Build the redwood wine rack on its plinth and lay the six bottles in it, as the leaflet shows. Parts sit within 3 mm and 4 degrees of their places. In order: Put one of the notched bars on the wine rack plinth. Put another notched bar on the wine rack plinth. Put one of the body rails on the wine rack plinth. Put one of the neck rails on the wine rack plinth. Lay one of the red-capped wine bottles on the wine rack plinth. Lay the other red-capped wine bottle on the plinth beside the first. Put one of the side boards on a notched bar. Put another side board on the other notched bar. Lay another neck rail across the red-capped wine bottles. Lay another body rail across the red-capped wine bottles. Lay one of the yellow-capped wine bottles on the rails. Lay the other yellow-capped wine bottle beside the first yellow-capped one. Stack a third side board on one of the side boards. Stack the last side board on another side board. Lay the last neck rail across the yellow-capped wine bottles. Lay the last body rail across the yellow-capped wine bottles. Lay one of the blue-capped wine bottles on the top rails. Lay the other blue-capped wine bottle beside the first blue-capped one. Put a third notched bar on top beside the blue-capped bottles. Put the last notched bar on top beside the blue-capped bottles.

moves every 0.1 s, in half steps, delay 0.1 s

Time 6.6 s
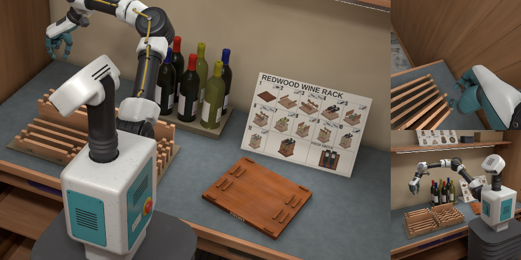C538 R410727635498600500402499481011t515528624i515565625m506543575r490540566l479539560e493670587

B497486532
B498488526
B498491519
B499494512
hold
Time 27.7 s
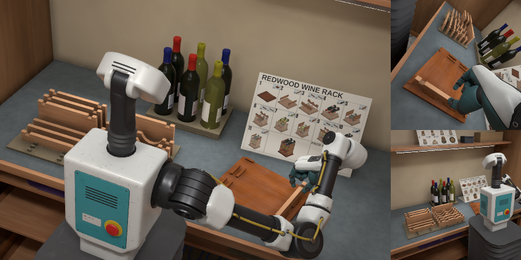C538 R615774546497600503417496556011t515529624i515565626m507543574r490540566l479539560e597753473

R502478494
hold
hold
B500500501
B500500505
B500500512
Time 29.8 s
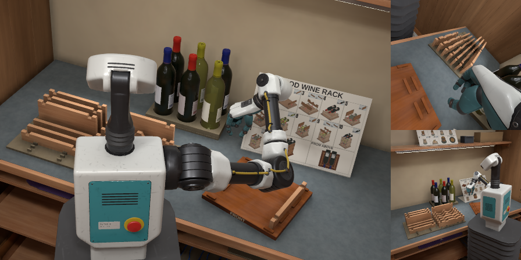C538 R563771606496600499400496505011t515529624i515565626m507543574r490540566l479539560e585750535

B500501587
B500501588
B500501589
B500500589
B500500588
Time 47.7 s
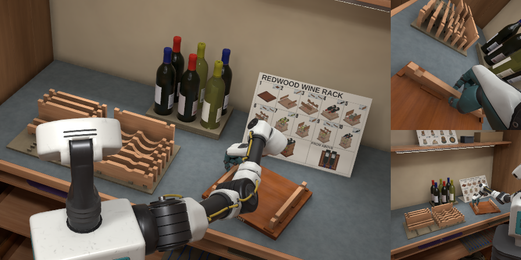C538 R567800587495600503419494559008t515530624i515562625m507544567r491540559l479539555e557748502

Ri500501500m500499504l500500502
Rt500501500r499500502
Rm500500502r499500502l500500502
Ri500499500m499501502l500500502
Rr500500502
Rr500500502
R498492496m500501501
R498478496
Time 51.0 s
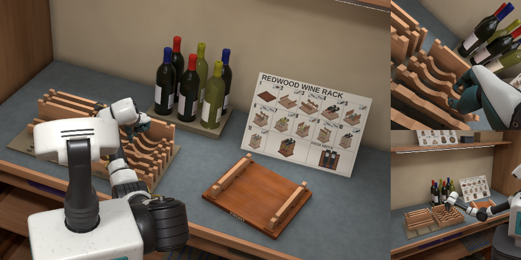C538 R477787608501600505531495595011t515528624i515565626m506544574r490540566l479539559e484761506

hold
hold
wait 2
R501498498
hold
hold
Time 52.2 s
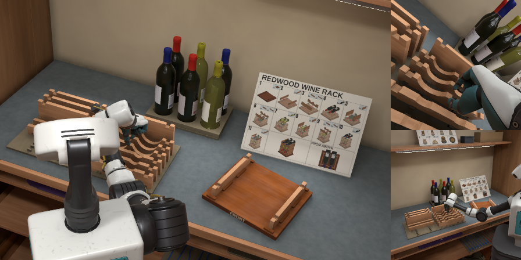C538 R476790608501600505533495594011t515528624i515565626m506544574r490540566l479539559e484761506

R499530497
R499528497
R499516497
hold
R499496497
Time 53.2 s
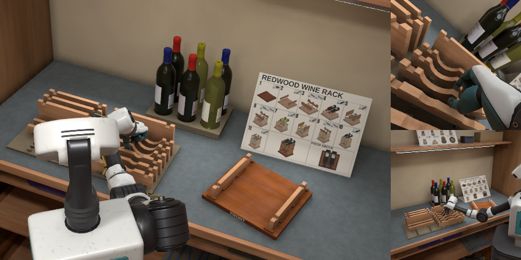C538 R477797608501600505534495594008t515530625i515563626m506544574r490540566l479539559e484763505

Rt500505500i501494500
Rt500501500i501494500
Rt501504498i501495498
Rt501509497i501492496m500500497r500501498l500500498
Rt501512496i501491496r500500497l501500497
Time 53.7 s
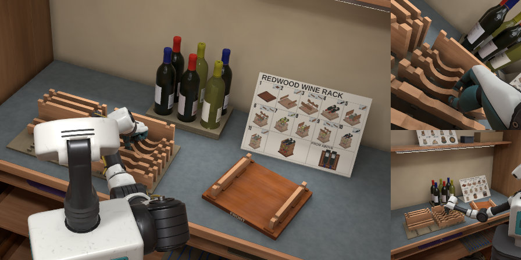C538 R477797608501600505534495594004t515532625i516557626m506544574r490540566l479539559e484763505

Rm500500497
Rm500500497r500500497l501501497
Rm500500497r500500497
Ri502490497m500500497l500500498
Rm500500497r500500497l500500498
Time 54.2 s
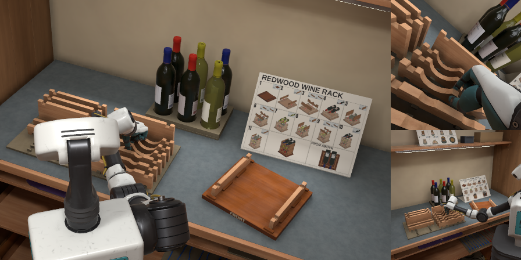C538 R477797608501600505534495594002t515534624i516558625m506544569r490540561l479540555e484763505

Rl501499500
Rm500500498
hold
hold
Rl501499501
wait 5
R499476497
R502454497
R512426496
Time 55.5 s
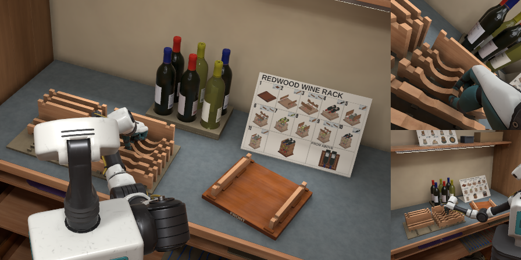C538 R477796608501600505534495594002t515534624i516558626m506544566r490540559l480538555e484763505

R529414493
R561414488
R590426484
R612450481498500499500
R622466481
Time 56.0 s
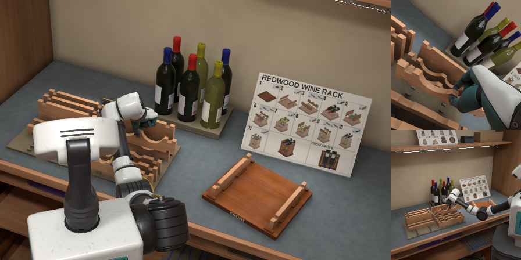C538 R487779607501600505534495594002t515534624i516558626m506544566r490540559l480538555e490762508

R624480480498502499500
R625486478
R625488478500504500500
R627490477500504500500
R627488477500506500500
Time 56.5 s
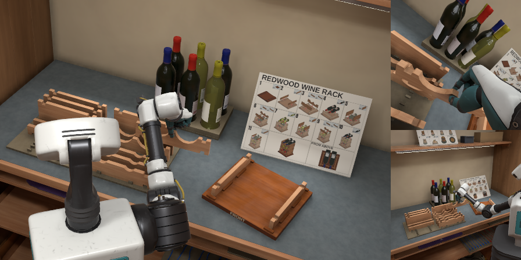C538 R516775603501600505535495594002t515534624i516558626m506544566r490540559l480538555e512766507

R627490477500508500500
R625490478500508500500
R625492478501510498500
R624492477501510498500
R624494477500512500500
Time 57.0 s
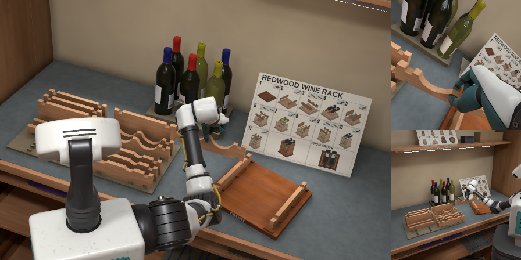C538 R547773598501600505540495591002t515534624i516558626m506544566r490540559l480538555e538764502

R625496476500512500500
R627502477500514500500
R625506478501514498500
R623510479501514498500
R620514479501514498500
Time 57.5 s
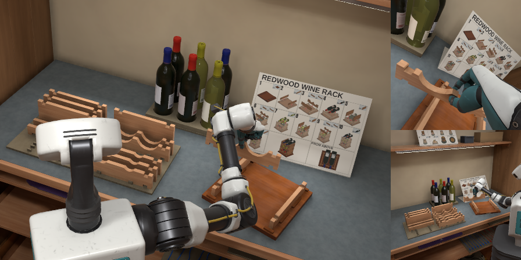C538 R577774594502600504549495587002t515534624i516558626m506544566r490540559l480538555e559756495

R615516479500514500500
R597516481500512500500
R572512486501508498500
R540506491501504498500
R516500494
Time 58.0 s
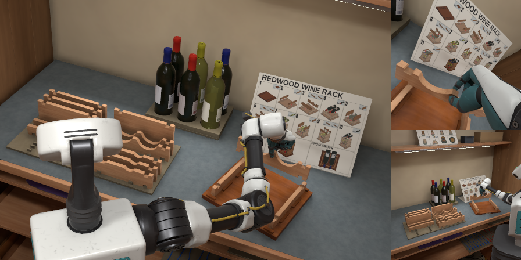C538 R602779590502600504558495581002t515534624i516558626m506544566r490540559l480538555e567749491

hold
hold
hold
hold
R498496496501504498500
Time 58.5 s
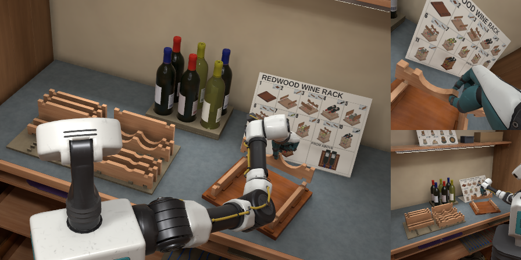C538 R604780590503600504558495581002t515534624i516558626m506544566r490540559l480538555e567749491

R498498496503508499500
R496502495504510498500
R497502493504510498500
R497508493
R501512496
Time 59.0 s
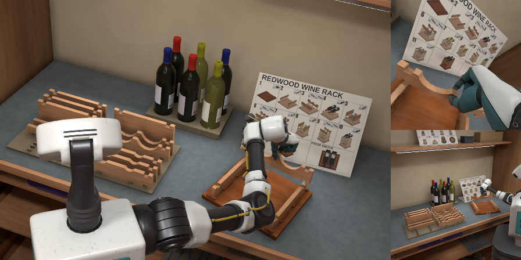C538 R604781590504600506563493578002t515534624i516558626m506544566r490540559l480538555e567750490

R499518497
R498520496
R498518496
R498516496
R498514496
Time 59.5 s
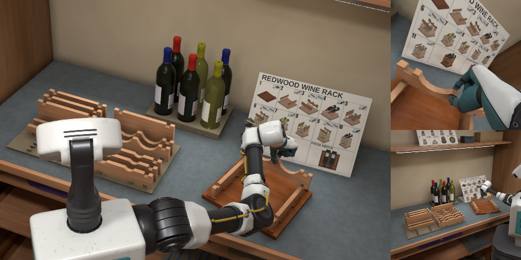C538 R604785590504600506564493577002t515534624i516558626m506544566r490540559l480538555e566752490

R498516496
R498518496
R499518497
R498510496
hold
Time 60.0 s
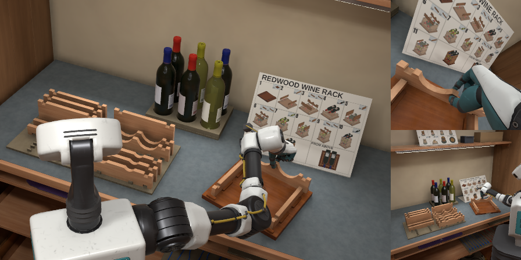C538 R604790590504600506563493577002t515534624i516558626m506544566r490540559l480538555e565754489

R498496496
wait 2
Rt501505499i501495499l500500501
Rt501500500i500500501l500500501
Rt500498500i500502500l501500500
Rt500496500i499504499l501500500
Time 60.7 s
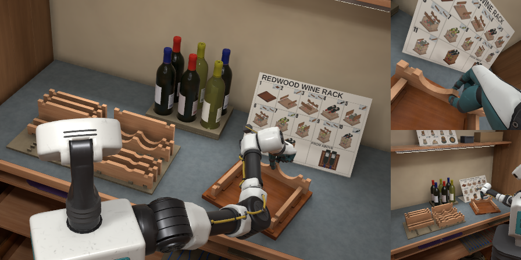C538 R604791590504600506563492577004t515533624i517559627m506544566r490540559l479538555e565754489

Rt500494500i499507499m500500502r500500502l500500501
Ri499506499m500498504
Rt500498500l500500502
Ri499501500m500499504r500500502
Rt500501500r500500502l500500502
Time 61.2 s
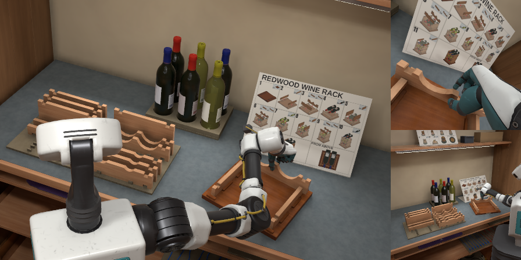C538 R604791590504600506563493577012t515528624i515566625m506542571r490540562l479538557e565754489

Rm500500502r500500502
Ri500499500m500500502r500500502
Rr500500502l500501501
Rm500501502r500500502
R498494496r500500502l500501501
R498480496
R497464498
R492452497
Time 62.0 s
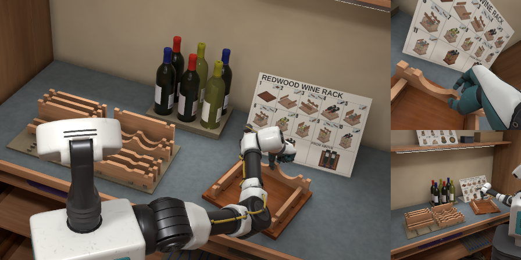C538 R604790590504600506563493577011t515528624i515566625m507543574r490540566l478539560e565754489

R482454495
R458464491
R433474489499502502500
R412484487
R404488486499504502500
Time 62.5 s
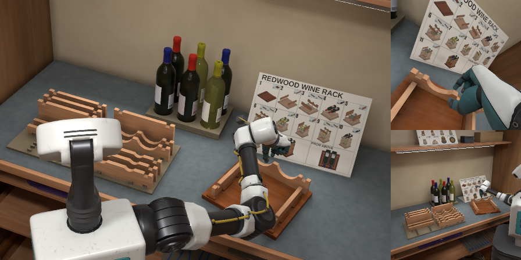C538 R595782589504600506564493576011t515528624i515566625m507543574r490540566l478539560e567752488

R408494486
R426494489499504502500
R455496491
hold
hold
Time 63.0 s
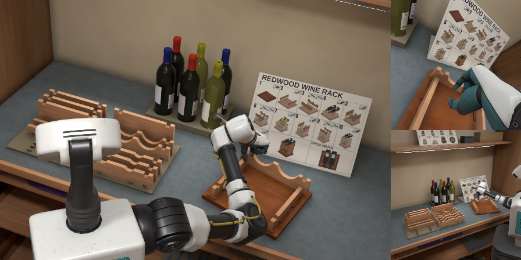C538 R579781586504600505566494575011t515528624i515566625m507543574r490540566l478539560e563759487

hold
B499501504
B497504515
B493509531
B489513547
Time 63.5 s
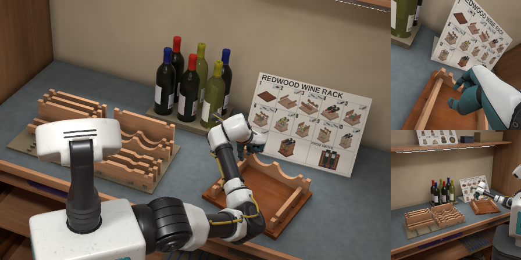C538 R574781588503600505564494577011t515528624i515566625m507543574r490540566l478539560e562759488

B486516560
B484518568
B483519571
B483519570
B485517564
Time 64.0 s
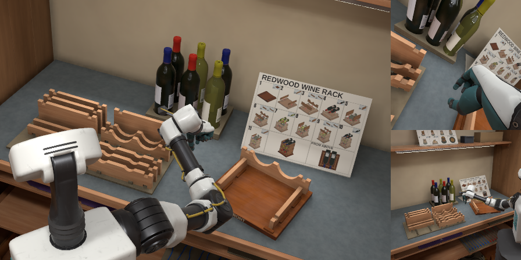C538 R528781597502600506545494589011t515528624i515566625m507543574r490540566l478539560e541758497

B487515556
B491511542
B494507526
hold
hold
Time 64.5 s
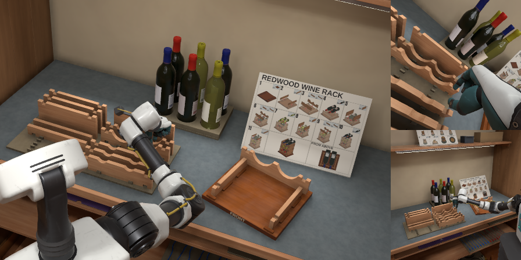C538 R496781597501600506530494595011t515528624i515566625m507543574r490540566l478539560e522759500

hold
hold
hold
hold
hold
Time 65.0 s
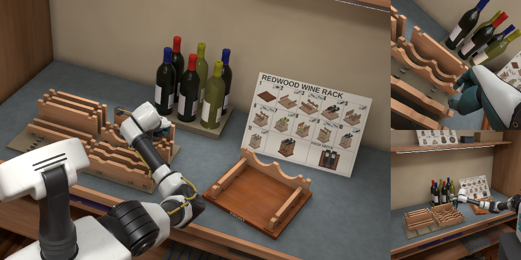C538 R496781597501600506530494595011t515528624i515566625m507543574r490540566l478539560e522759500

hold
R488498492
R473500482
R454504472500502500500
R442506464
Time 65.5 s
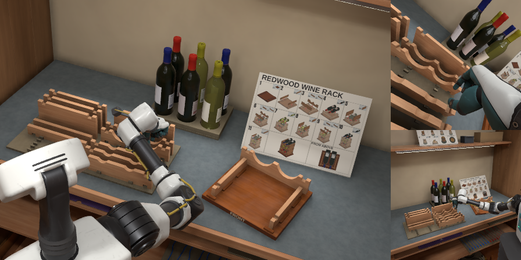C538 R493781595501600506530494595011t515528624i515566625m507543574r490540566l478539560e521760500

R425508457
R417510451498502499500
R415512450
R420514454498502499500
R434516463
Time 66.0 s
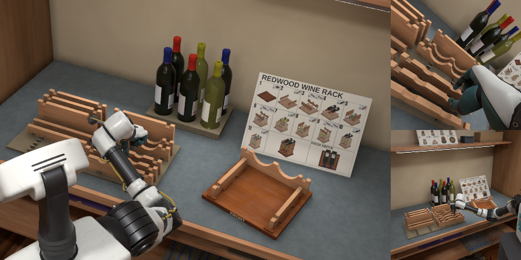C538 R476784585502600505532494595011t515528624i515566625m507543574r490540566l478539560e507770496

R448516470499502502500
R469508482
hold
hold
hold
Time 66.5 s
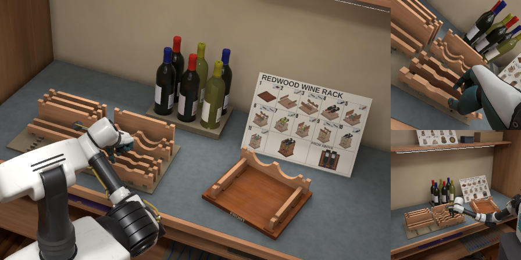C538 R467787580501600505533495594011t515528624i515566625m507543574r490540566l478539560e496776493

hold
R499508497
R499520497501500498500
R499532497
R499532497
R499530497
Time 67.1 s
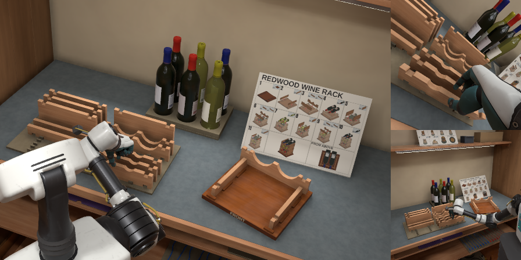C538 R467792581502600505533495594011t515528624i515566625m507543574r490540566l478539560e496777491

R499526497
R499516497
hold
hold
hold
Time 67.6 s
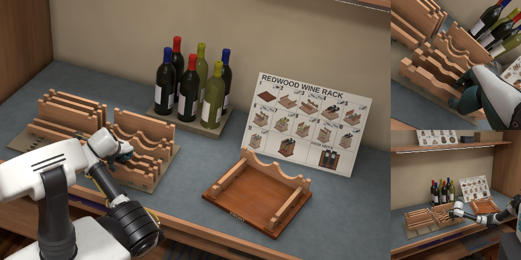C538 R467797580502600505533495594011t515528624i515566625m507543574r490540566l478539560e496779489

hold
Rt500504500i500495500
hold
Rt500504500i500495500
Rt500504500i501495500
Ri501495500
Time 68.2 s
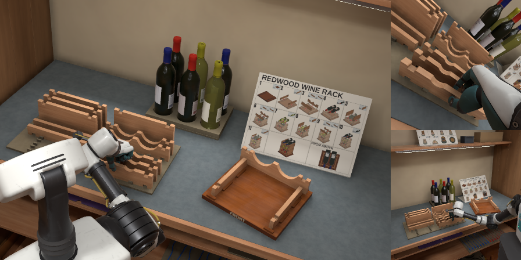C538 R467797580502600505533495594005t515532624i515561626m507543574r490540566l478539560e496779489

Rt500501500
Rt500503499i500496498
Rt501508498i501492497m500500497r500500498l501500498
Rt501510497i501491497r500500497
Rt501511497m500500497l501500497
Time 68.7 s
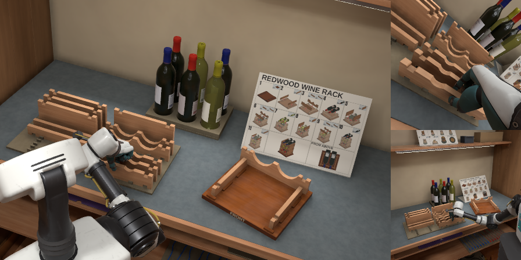C538 R467797581502600505533495594003t515533624i516558625m507543573r490540566l479539559e496779489

Ri502490497m500500497r500500497
Rm500500497r500500497l500500497
Rm500500497
Rm500500497r500500497l500500498
Rl501499500
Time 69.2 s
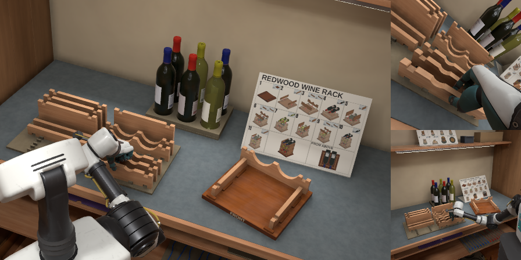C538 R467797580502600505533495594002t515534624i516558626m507543568r491540561l479539555e496779489

hold
hold
Rl501500501
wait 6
R499480497
R501462498
R501438498500498500500
R501422496
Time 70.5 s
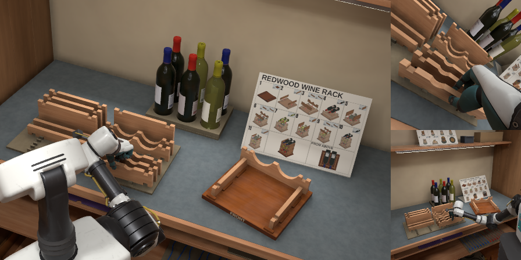C538 R467794581502600505533495594002t515534624i516558626m507543566r491540559l480539555e496778490

R499408497500492500500
R498402499500488500500
R500410500500486500500
R501428498500488500500
R501456498500492500500
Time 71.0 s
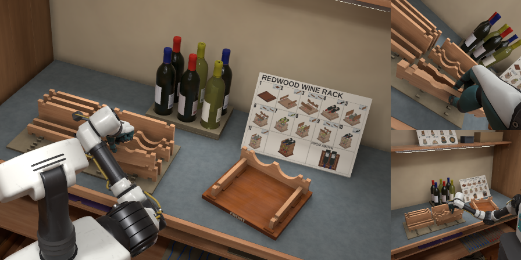C538 R467775581501600505527495596002t515534624i516558626m507543566r491540559l480539555e496771497

R501480498
R499494497
hold
hold
B498499497
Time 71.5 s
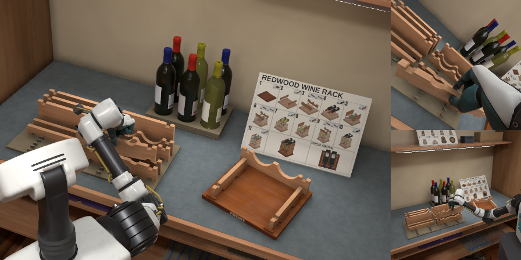C538 R467770581501600505523495597002t515534624i516558626m507543566r491540559l480539555e497769499

B493495488
B486489474
B478483461
B472478450
B467475443
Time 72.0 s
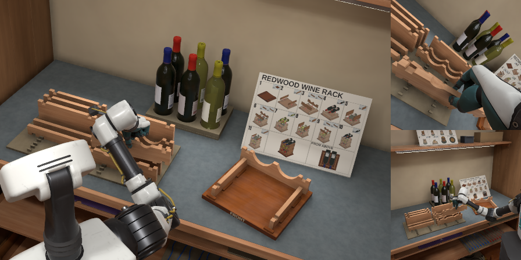C538 R484770579502600505530495595002t515534624i516558626m507543566r491540559l480539555e511769496

B465474438
B463474436
B465476438
B467477443
B473480452
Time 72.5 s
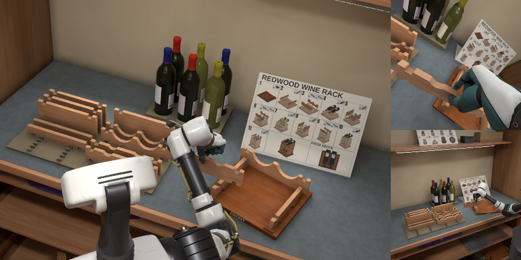C538 R545770564502600504550495586002t515534624i516558626m507543566r491540559l480539555e551769478

B479484462
B486490475
B494495489
hold
hold
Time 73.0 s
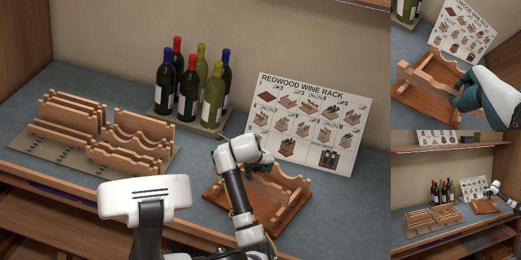C538 R577770550503600504560495580002t515534624i516558626m507543566r491540559l480539555e571769464

hold
hold
hold
hold
hold
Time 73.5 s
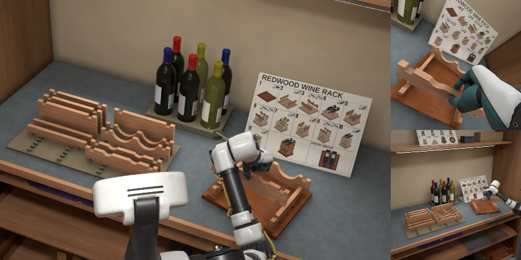C538 R576770551503600504560495580002t515534624i516558626m507543566r491540559l480539555e571769464

hold
R498512499500502500500
R501528498500504500500
R502544497500506500500
R502546497501506498500
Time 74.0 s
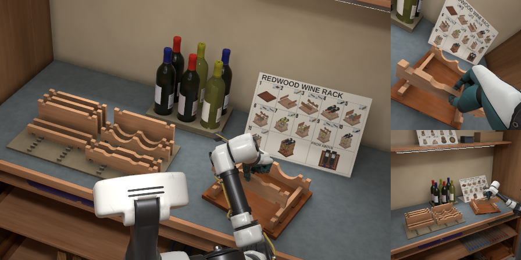C538 R576773551503600504561495579002t515534624i516558626m507543566r491540559l480539555e571770463

R501532498
hold
R498498499500500500500
hold
hold
